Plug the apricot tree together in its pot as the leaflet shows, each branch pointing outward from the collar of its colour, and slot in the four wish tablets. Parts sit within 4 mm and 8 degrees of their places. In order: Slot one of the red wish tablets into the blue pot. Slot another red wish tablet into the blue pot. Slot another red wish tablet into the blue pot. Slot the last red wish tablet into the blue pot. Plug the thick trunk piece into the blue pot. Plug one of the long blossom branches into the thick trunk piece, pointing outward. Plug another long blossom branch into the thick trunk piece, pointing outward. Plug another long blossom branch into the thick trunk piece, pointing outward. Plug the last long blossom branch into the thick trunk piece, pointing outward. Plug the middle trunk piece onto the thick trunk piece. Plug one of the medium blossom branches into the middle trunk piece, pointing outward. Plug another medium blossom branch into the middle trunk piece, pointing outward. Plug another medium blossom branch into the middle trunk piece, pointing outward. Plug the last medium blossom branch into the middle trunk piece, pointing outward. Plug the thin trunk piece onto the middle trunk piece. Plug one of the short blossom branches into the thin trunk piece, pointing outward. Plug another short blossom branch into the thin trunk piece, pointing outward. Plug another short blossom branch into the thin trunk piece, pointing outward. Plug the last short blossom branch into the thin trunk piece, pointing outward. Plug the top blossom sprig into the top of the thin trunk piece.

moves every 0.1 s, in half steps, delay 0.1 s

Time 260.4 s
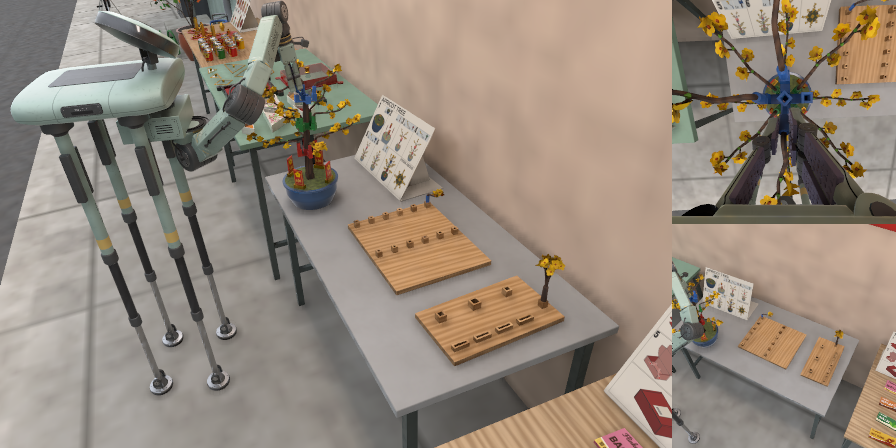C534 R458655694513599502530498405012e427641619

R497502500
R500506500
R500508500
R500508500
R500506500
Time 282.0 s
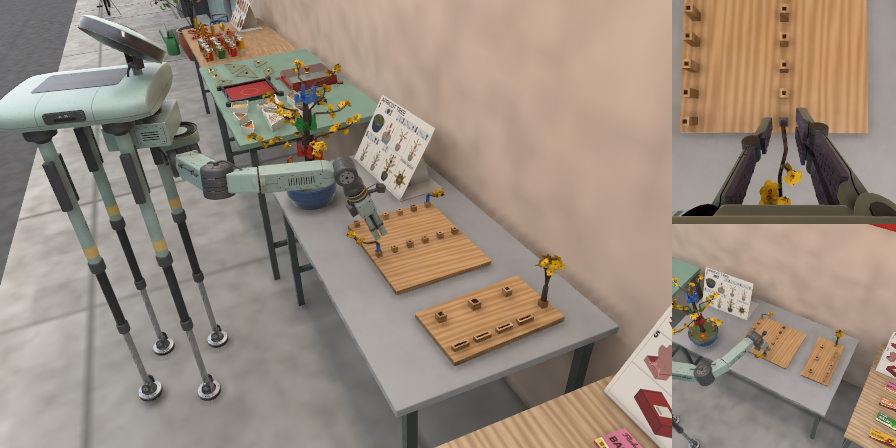C534 R518741585534593512534500406030e407680573

hold
hold
hold
hold
R500512500
R499526501
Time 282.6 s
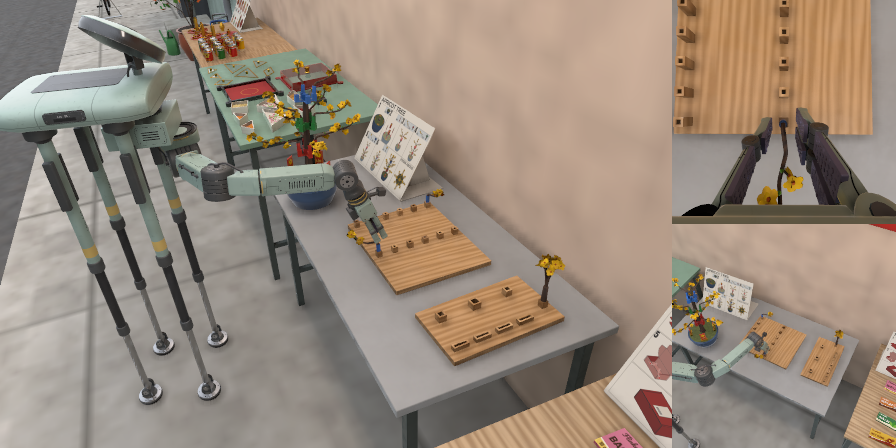C534 R518743586534593512534500406030e408681573

R499544501500502500500
R499552501
R499548501
R500534500
R500514500
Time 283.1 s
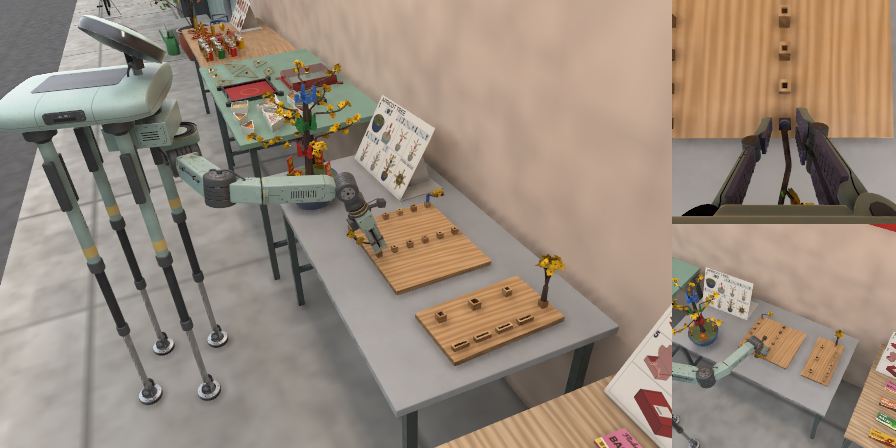C534 R518754586534593512534500406030e408686572

hold
R500500500
R501500499500500500470
hold
hold
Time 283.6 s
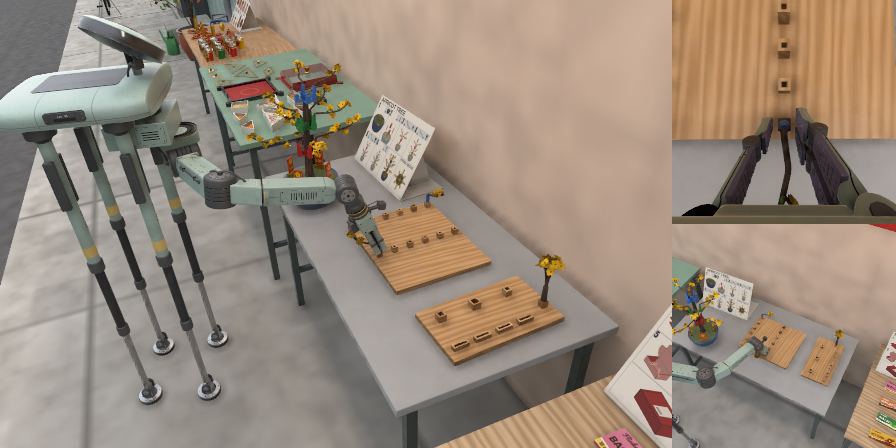C534 R518754586534593512534500406023e408686572

hold
hold
hold
hold
hold
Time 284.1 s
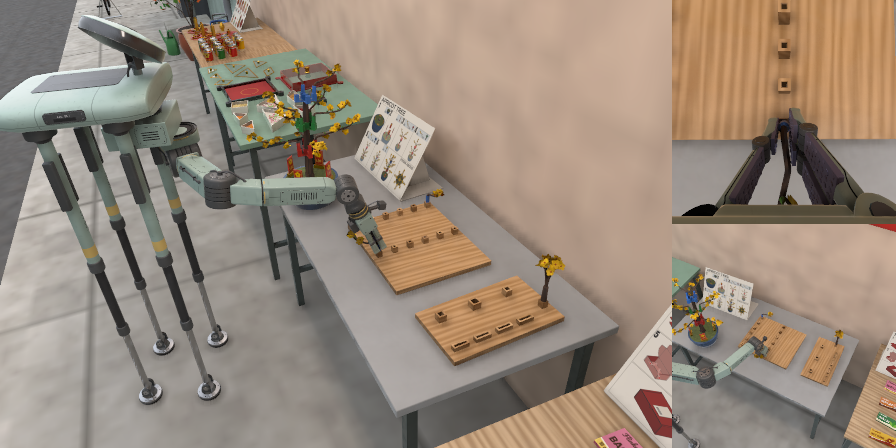C534 R518754586534593512534500406012e408686572

hold
hold
R500490500
R499478501
R497466500
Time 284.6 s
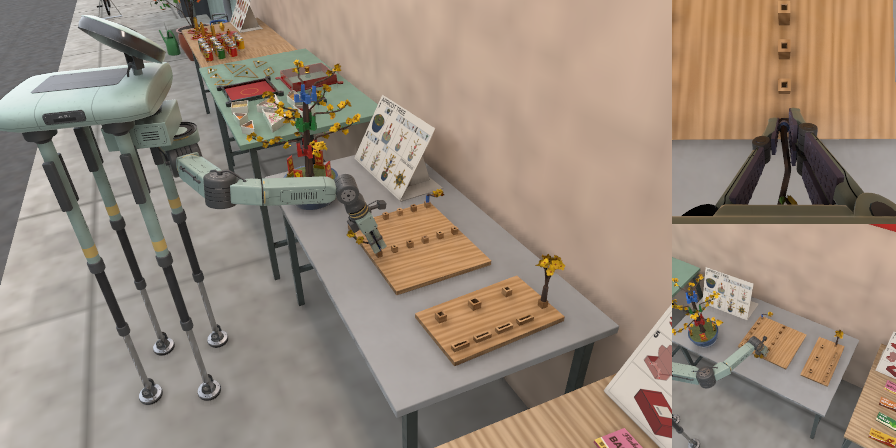C534 R518753586534593512534500406012e408685572

R497458503
R492448514499500501500
R485436530500500503500
R475424554499500504500
R465414572500500506500
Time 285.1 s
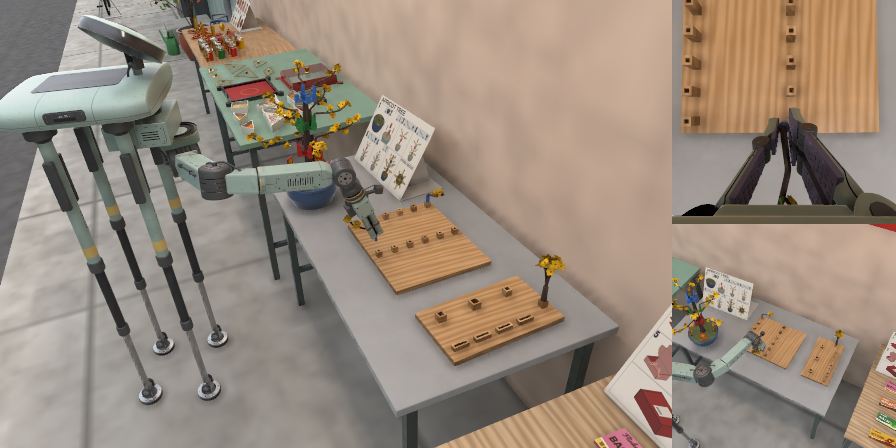C534 R515738592533594511533500406012e405676573

R460408587500500506500
R457408590501500507500
R456408591501500507500e494462511
R454410592500498506500e500486506
R453412594500498506500e507494507
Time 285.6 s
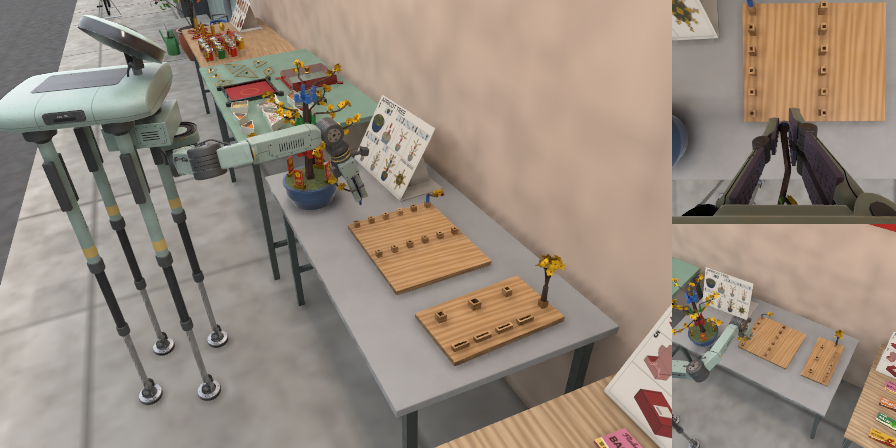C534 R504715614529595511533501406012e402664575

R454414592e516498510
R451412595e524502512
R451414592500500503500e526490520
R450416594e531488525
R447418594500500503500e526474531
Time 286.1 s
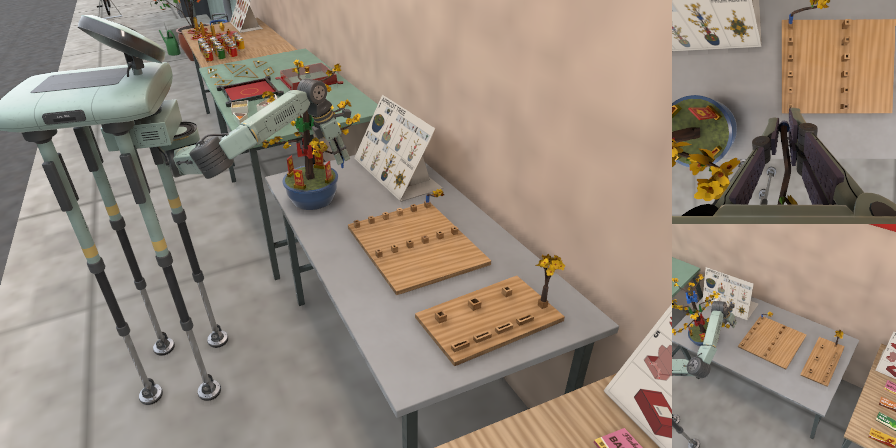C534 R492692638527596510534501406012e407661579

R446420592e519460535
R442418594e523462539
R439420594500498500500e530470541
R440424593e525462546
R439424594e517452551
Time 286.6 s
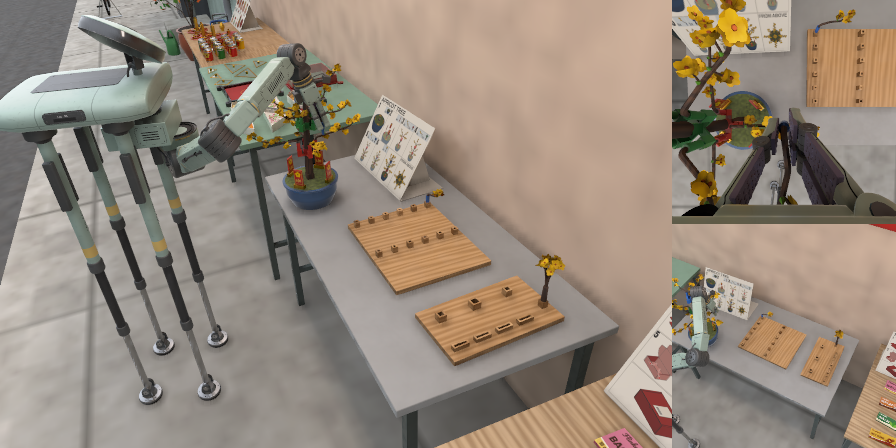C534 R477672661527596510534500406012e412652589

R437426595501500499500e529464556
R437428595503500497500e529466559
R440432598503500497500e519458563
R449440592503502497500e520460568
R456454582503502497500e530480566
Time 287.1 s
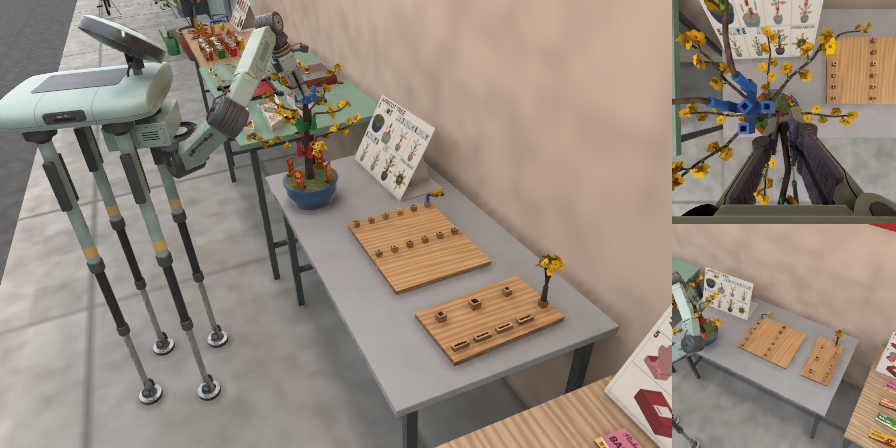C534 R461654686529595511533500406012e418641605

R474478558503502497500e530498546
R485494536e519502527
R493500516e509502511
hold
hold
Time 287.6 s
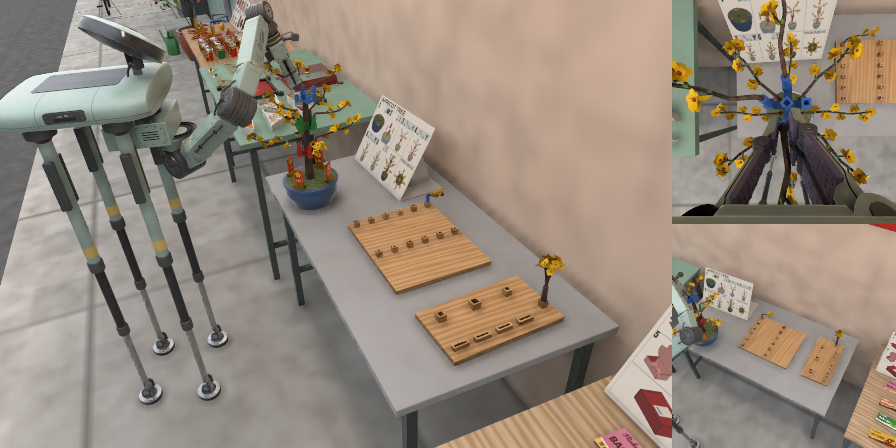C534 R457651694531594512532501405012e422640612

hold
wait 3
R503500497
R504502496501502499500
R504504496
R501506499
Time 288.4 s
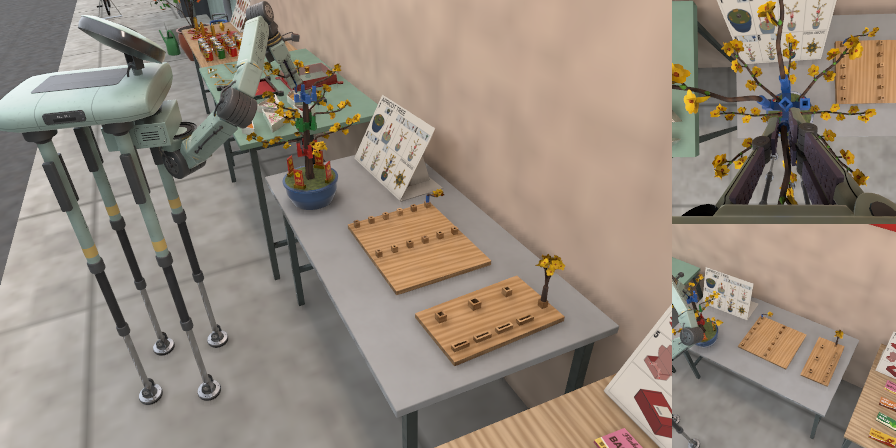C534 R458651694532594512532502405012e422641611

R500508500
R500512500
R501518499
R500524500
R500524500
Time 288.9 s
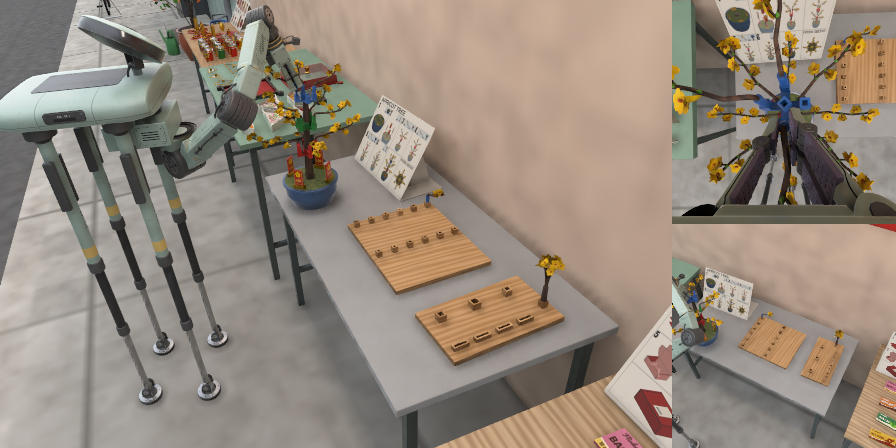C534 R458655694532594512532502405012e423643610

R500522500
R503520500
hold
hold
hold
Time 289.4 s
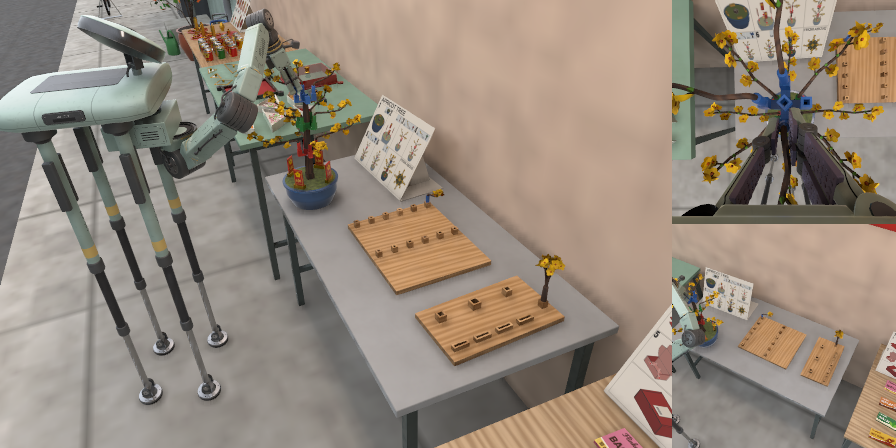C534 R457657694532594512532501405012e423643609

R500512494
R496514487
R491514480500500503500
R488514477
R488510477
R486504478
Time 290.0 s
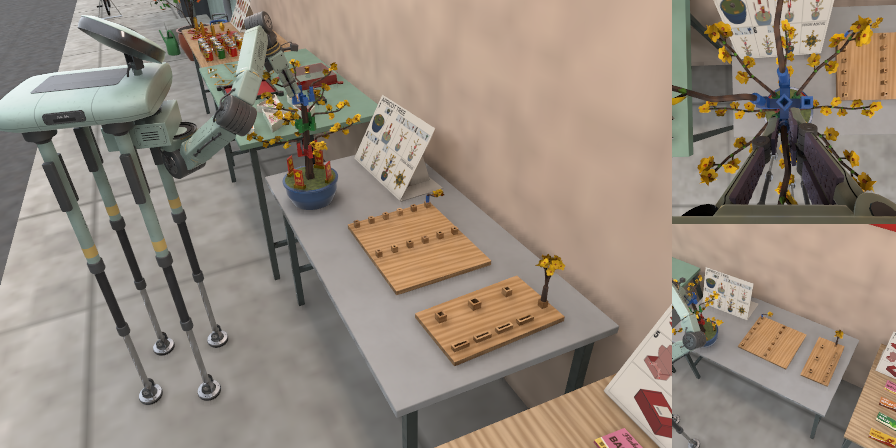C534 R455659690531594512532502405012e421645604

R487504479
R490504482
R494502489
hold
R500502500
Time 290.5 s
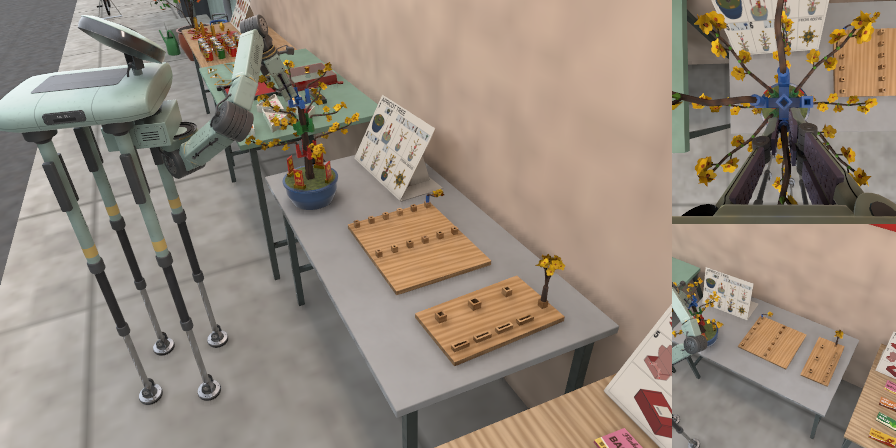C534 R452659685531594512532502405012e420647601

hold
hold
hold
R500502500500500500518
hold
hold
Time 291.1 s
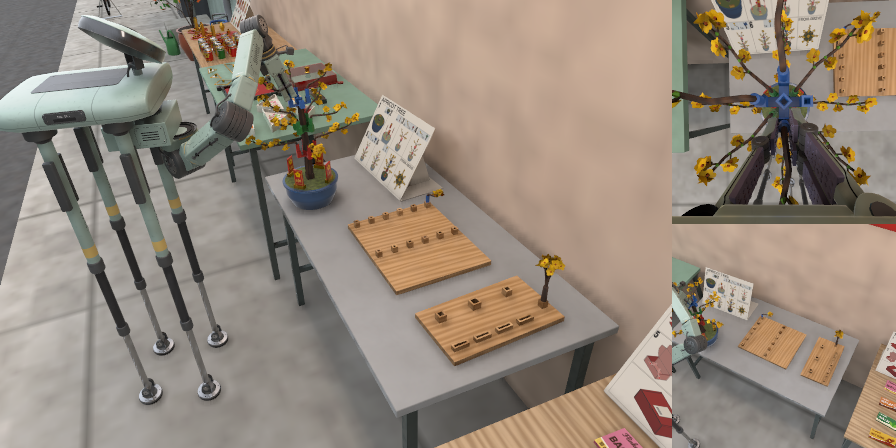C534 R452659685531594512532502405019e420647601

hold
hold
hold
R500494500
R500486500
R500474500
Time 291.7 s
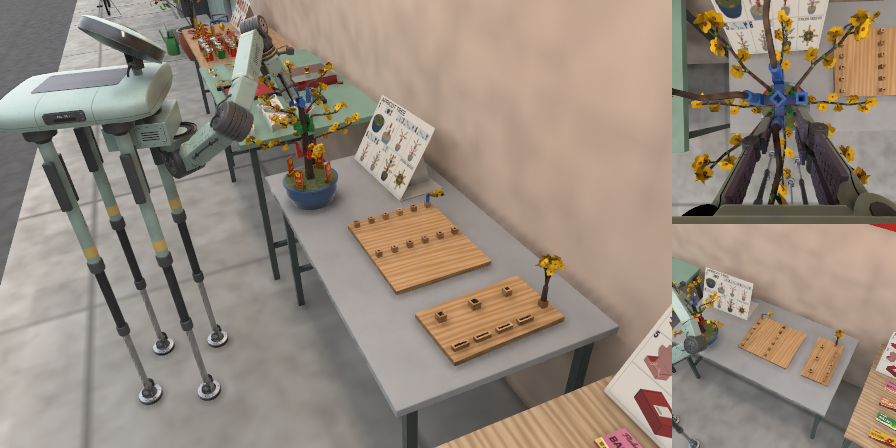C534 R452659685531594512532502405030e420646601

R500464500
R499468501
R500482500
R500496500
hold
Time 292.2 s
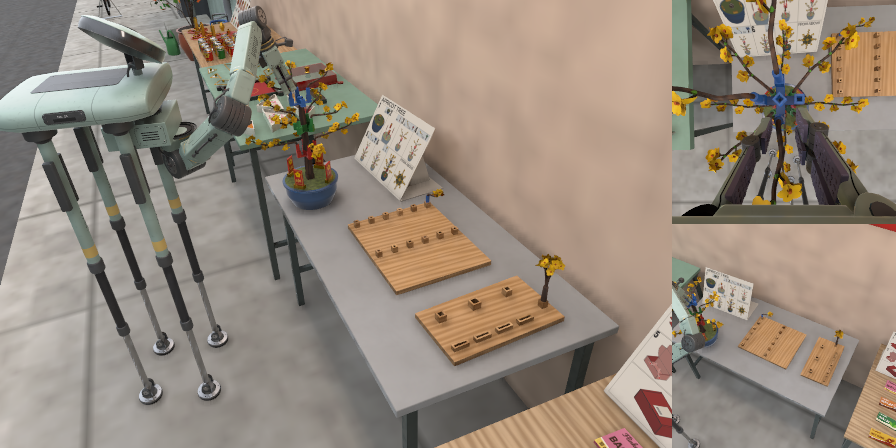C534 R452652685530594512532502405030e419643603

hold
hold
R511496497500496500500
R525492494500488500500
R544492481500476500500
R560494467500464500500
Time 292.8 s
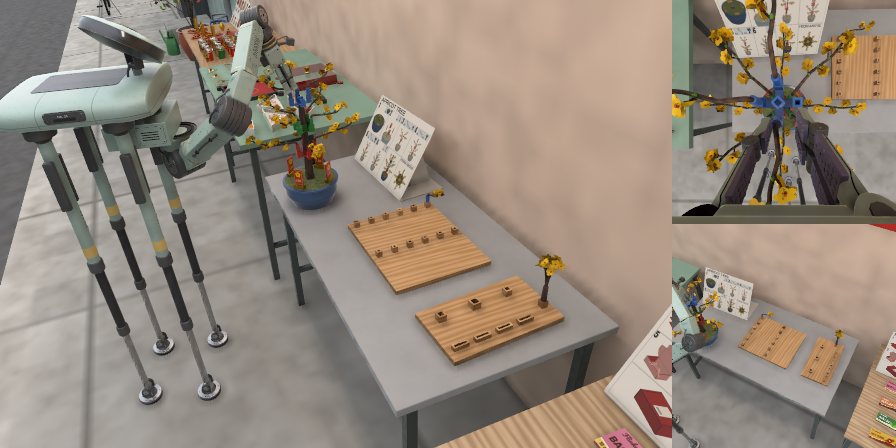C534 R455651685530594514537502407030e420645603

R570496454500458500500e528548488
R565498454499460499500
R549500464500470497500
R528500477500482497500e498508490
R513500490499490499500e493498493
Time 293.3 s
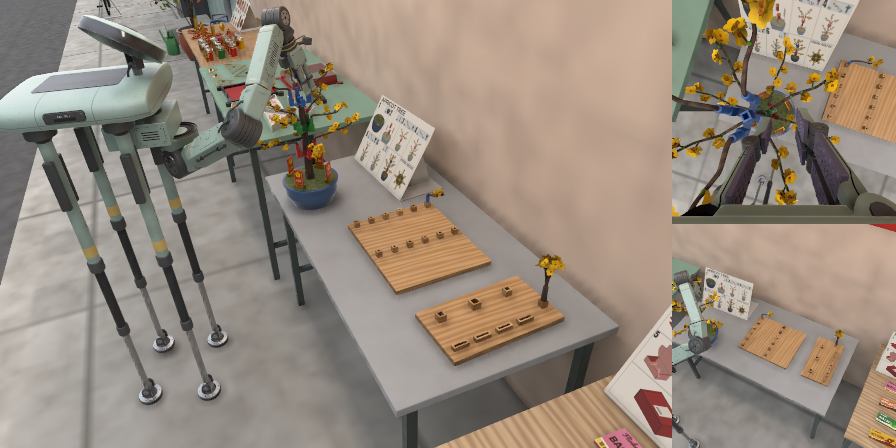C534 R470651675524594523564502423030e425654601

R504500496
hold
hold
B502499500
B506495500
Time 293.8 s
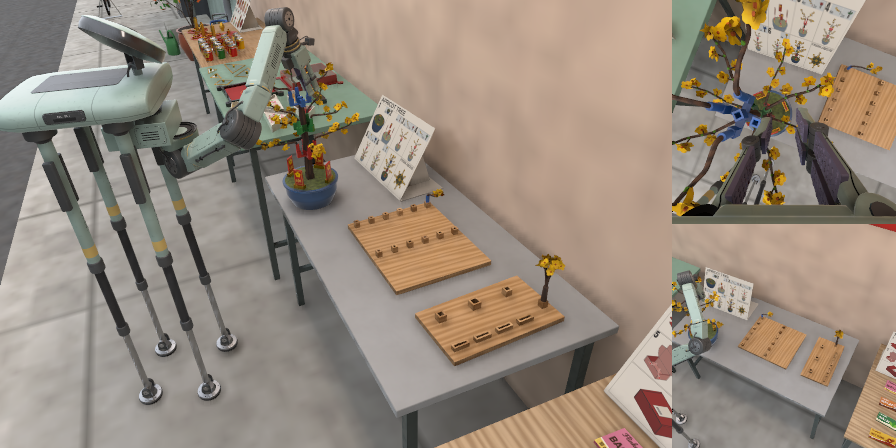C534 R471651674524594523566501425030e425653601

B512489500
B519483500
B526477500
B533472500
B537468500
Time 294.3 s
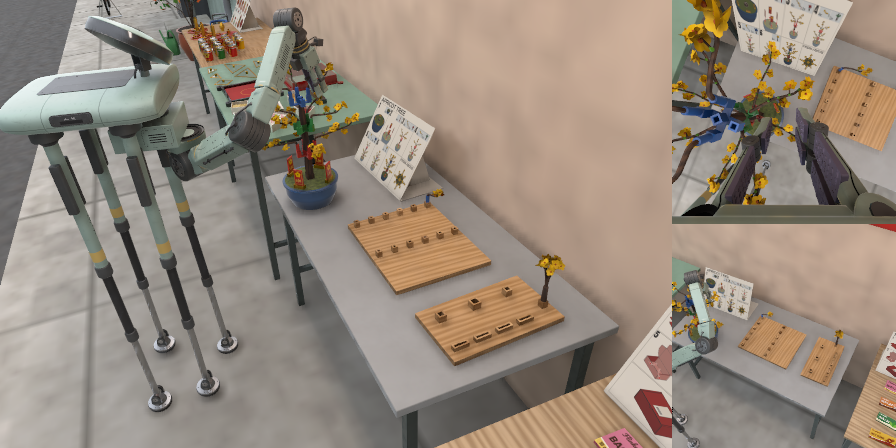C534 R482651665524594523566501425030e436653592

B542464500
B545461500
B548459499
B550456499
B551456500
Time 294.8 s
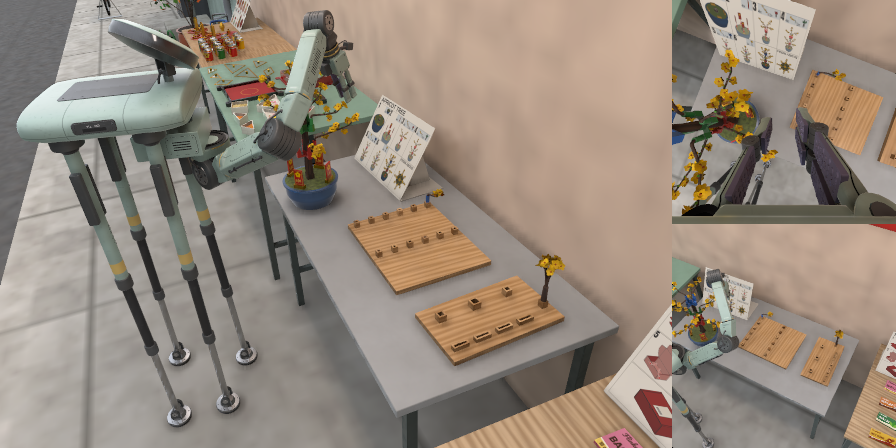C534 R508651646524594523566501425030e460653573

B551456500
B551456500
B549457500
B547460500
B544462500
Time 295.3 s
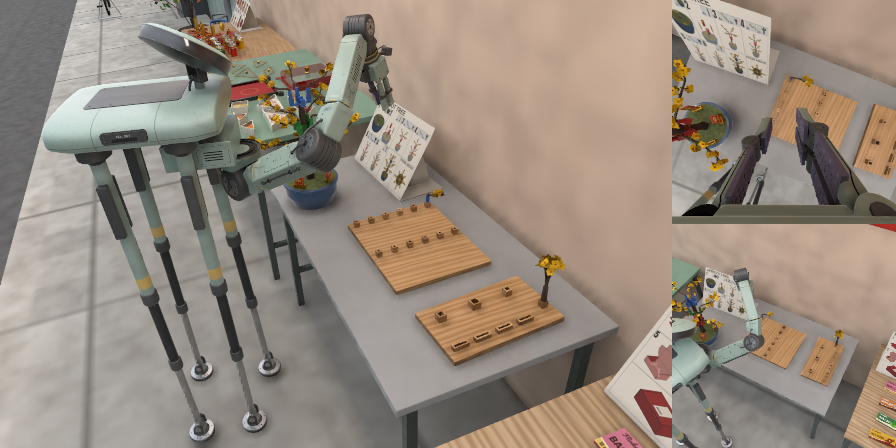C534 R534651625524594523566501425030e487653552

B539466499
B533471499
B528476500
B522482500
B516487500
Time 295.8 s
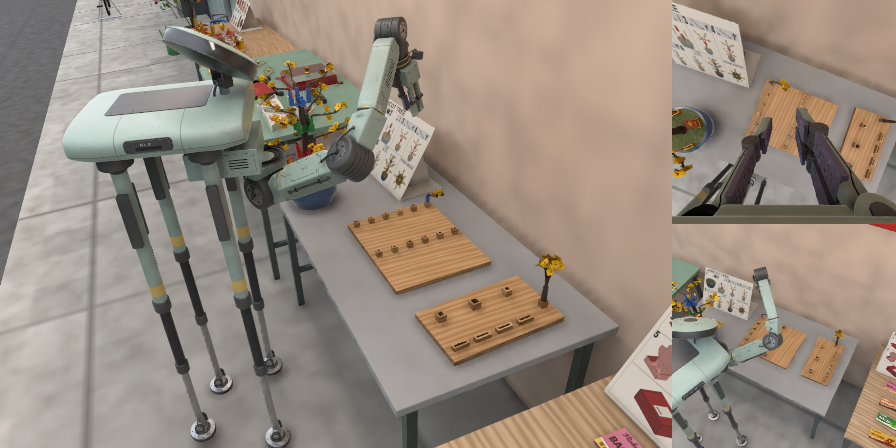C534 R552651612524594523566501425030e505653539

B509492500
hold
hold
hold
hold
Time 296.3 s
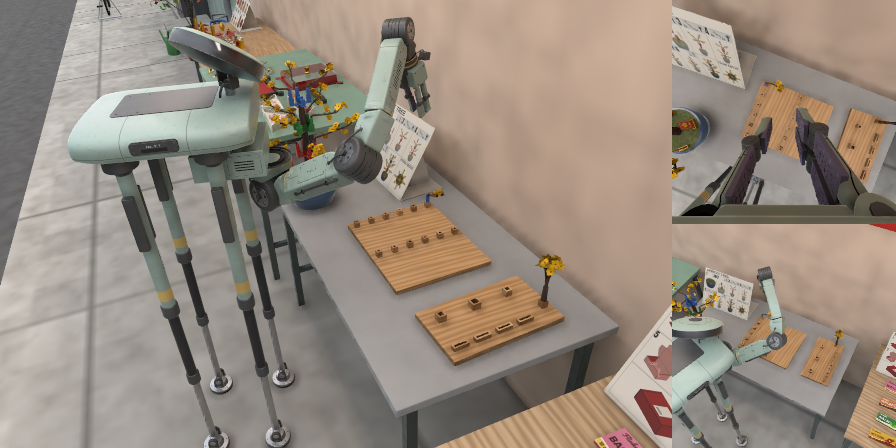C534 R554651610524594523566501425030e507653537

hold
R504514507500494500500
R507532518500486500500
R515562534499472501500e517530500
R522586546500462503500e520536500
R525606558500454503500
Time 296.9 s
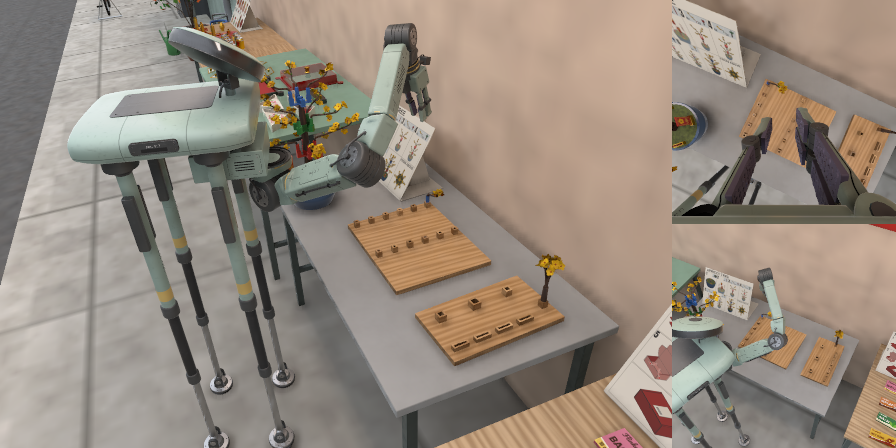C534 R556659615520595525576501435030e510658537

R526614562501450501500
R525622566501448499500e541574515
R523622565501450499500e530556515
R522622563501450499500e530558521
R519620561503452500500
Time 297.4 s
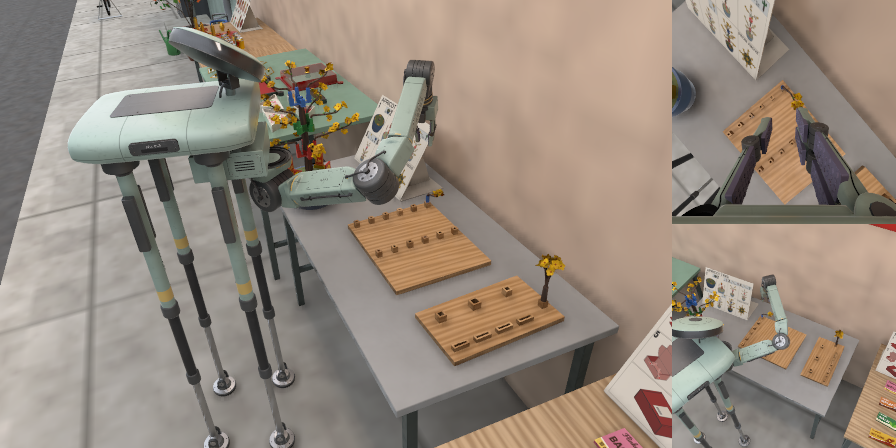C534 R562689631507595531596502473030e520674542

R519622561503454500500
R518624559504456499500
R518624559503456497500
R515624556503458497500
R513616549503464497500
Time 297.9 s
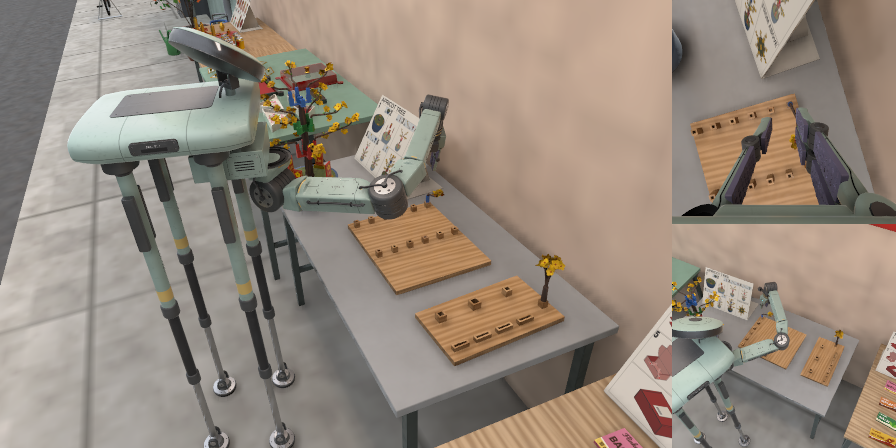C534 R567721646493594534599502515030e528693553

R510606541504470499500
R509578525503480497500
R504552513501490499500
R503522503
hold
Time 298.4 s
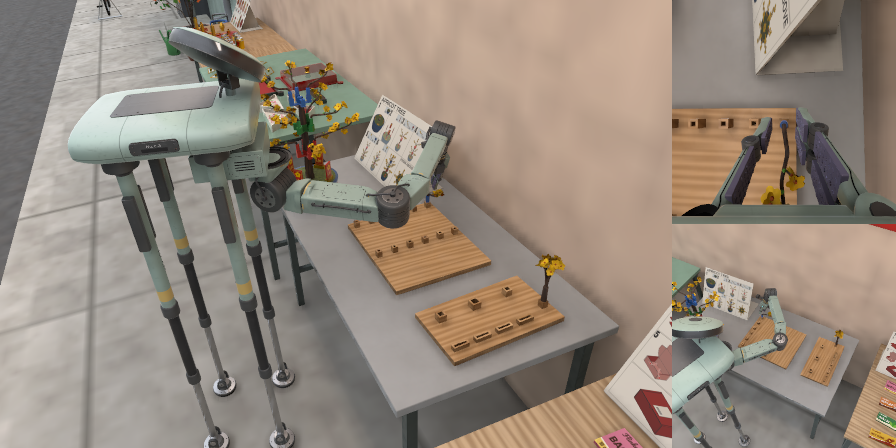C534 R569742654487593534594501534030e530703558

R501500499501500499500
hold
hold
hold
R500510500
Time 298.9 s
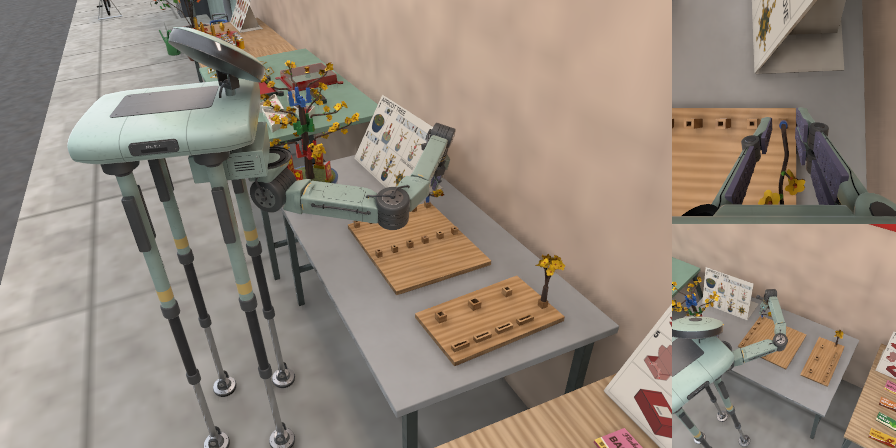C534 R569743654488593534594500534030e529703558

R500524497
R500542497497500500500
R501550496
R500544500
R501532499
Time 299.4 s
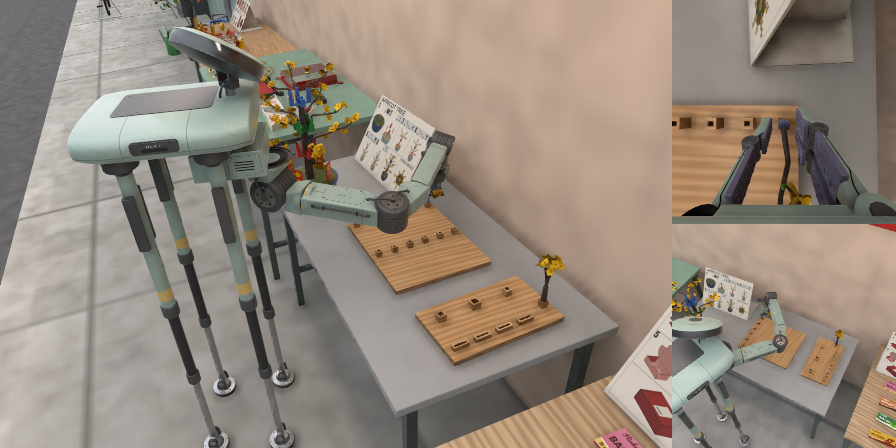C534 R569753653488593533594500534030e529707557

R500514500
hold
hold
R500500500500500500470
hold
hold
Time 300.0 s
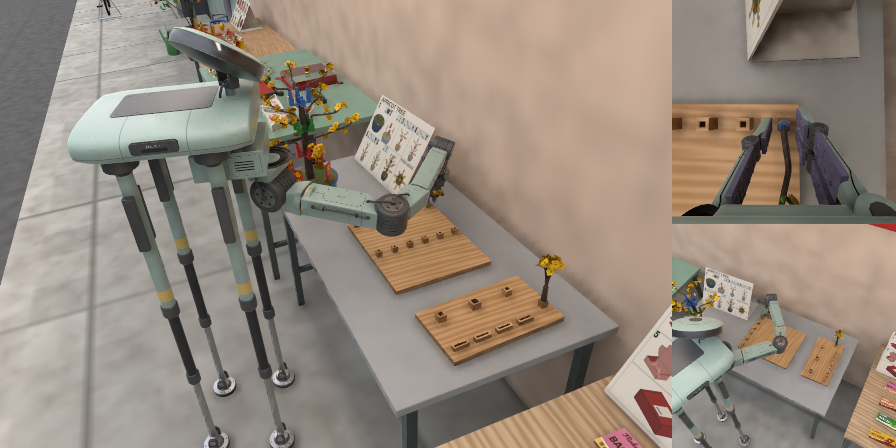C534 R569754653488594533594500534028e529708557

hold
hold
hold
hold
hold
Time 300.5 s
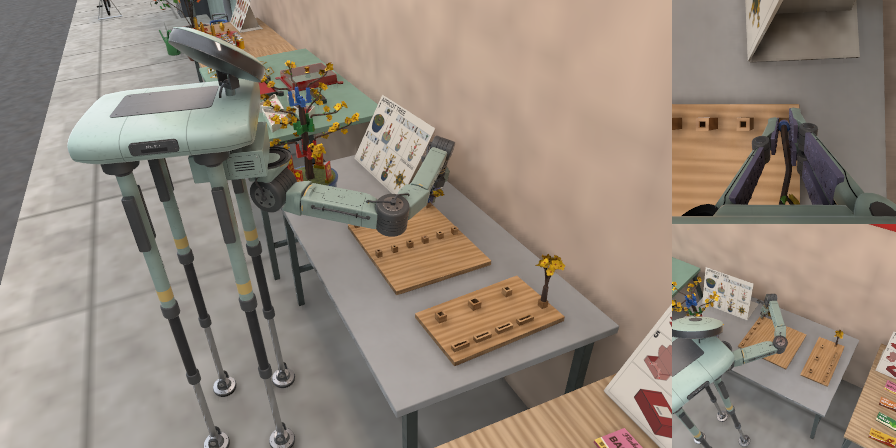C534 R569754653488594533594500534012e529708557

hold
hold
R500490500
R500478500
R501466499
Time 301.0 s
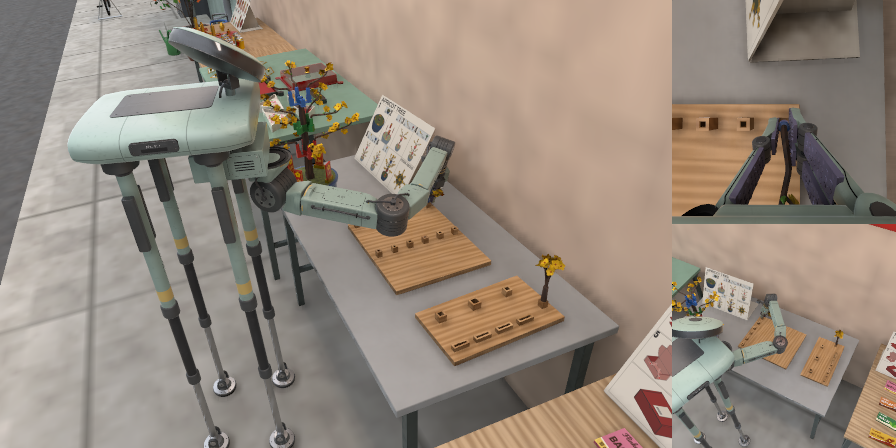C534 R569753653488594533594500534012e529707557

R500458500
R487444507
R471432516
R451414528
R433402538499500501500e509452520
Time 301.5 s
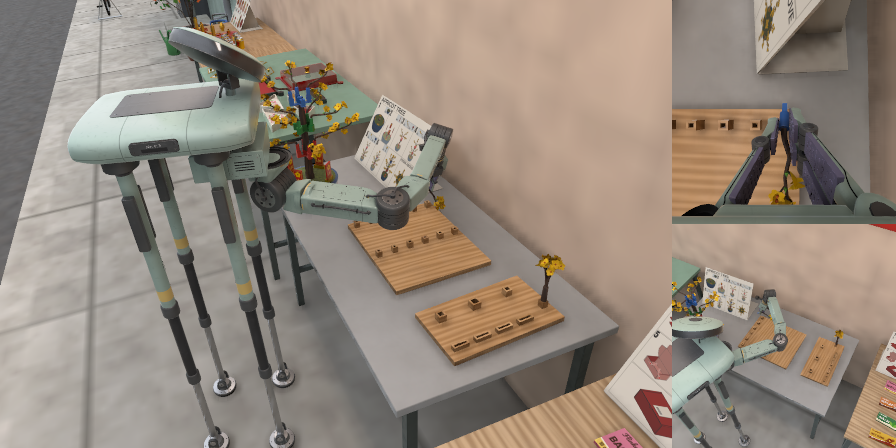C534 R565739655488594533594500534013e530699558

R423396542496498501500
R420398542
R419398543
R414398545499500501500
R414402542
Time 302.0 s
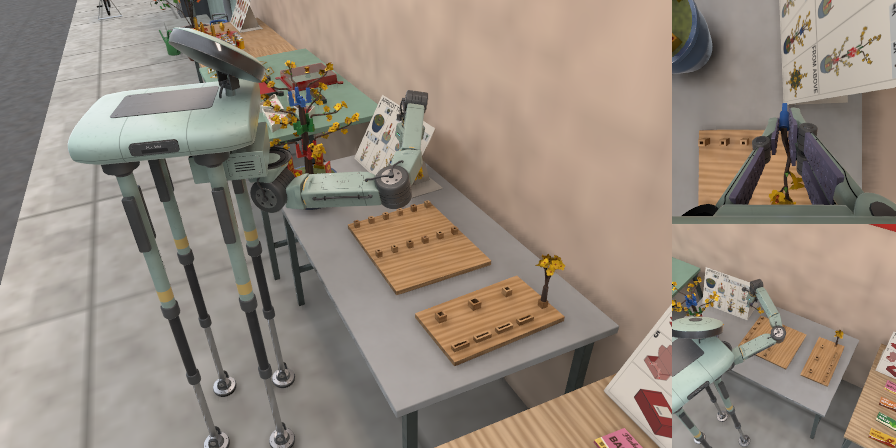C534 R545713666488594531594501534012e531684565

R411400542
R413402541500500500500
R411404539
R410406538500500500500
R404406535e482434553
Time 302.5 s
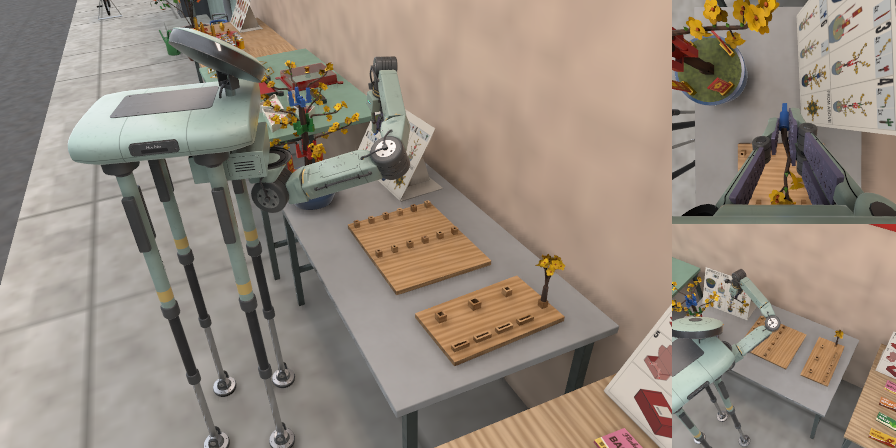C534 R523688676488595531594501534012e529666577

R401408532501502499500e479438550
R399412527
R394418517499500499500
R387420510e472454557
R383428503e472460557
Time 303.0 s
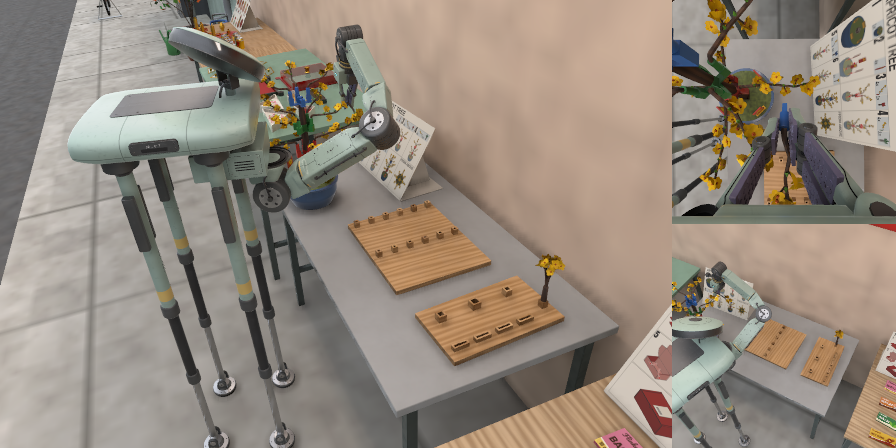C534 R496665683490595530594499533012e522650590

R383438497497500500500e474468561
R387448493e472468560
R397462494497500500500e471470547
R425484497e478476529
R452500498497502503500e492496523
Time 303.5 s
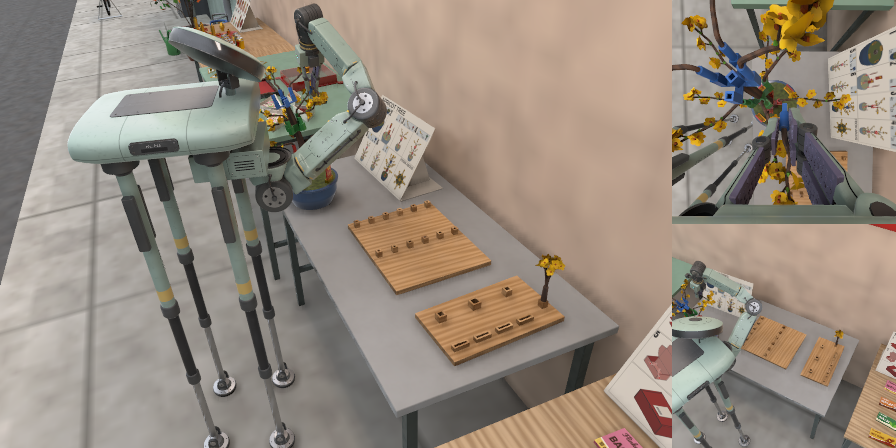C534 R469651682492596528594498534012e515642603

R482506499e502510516
Re503508508
hold
hold
hold
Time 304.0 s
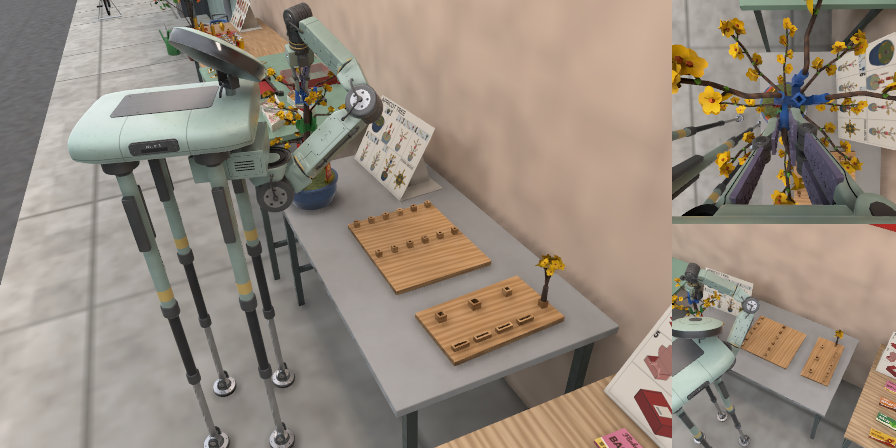C534 R464652682491596527595500533012e515643605

hold
hold
hold
hold
hold
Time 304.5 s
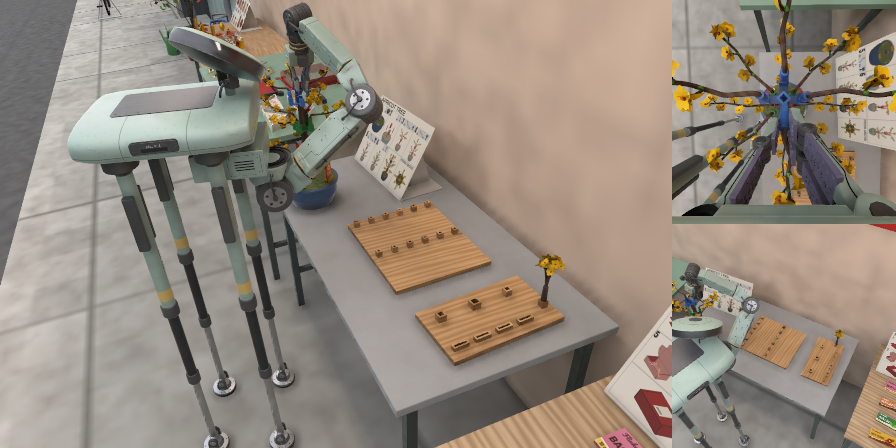C534 R464652682491596527595500533012e515643605

hold
hold
R511498491499500499500
R525498480497502497500
R546500458493502496500
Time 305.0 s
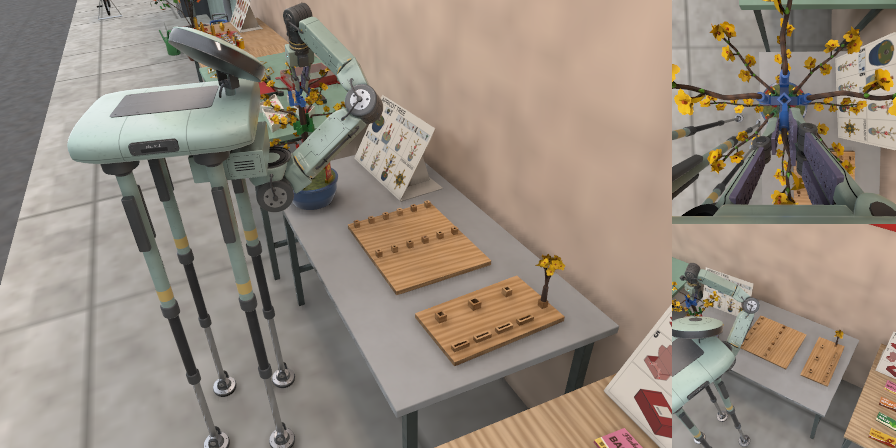C534 R466651681491596527595499533012e516643603

R561510437487502493500
R570528420480502492500
R572548409474502492500
R567564409473502493500e525534432
R565576410473502493500e517526416
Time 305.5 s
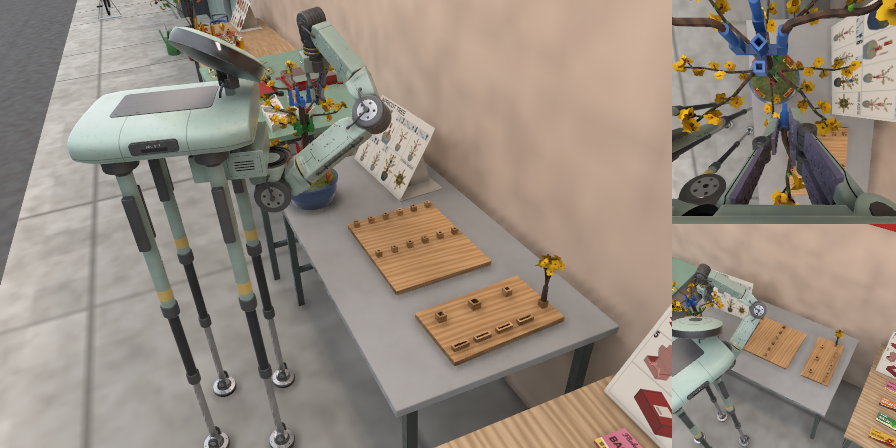C534 R482658662497599513595499531012e522650588

R561584417473502493500e507518412
R561588420473502490500e502516412
R560592424474500492500e499522421
R560590427476500493500e499526426
R558592426477502495500e491520424
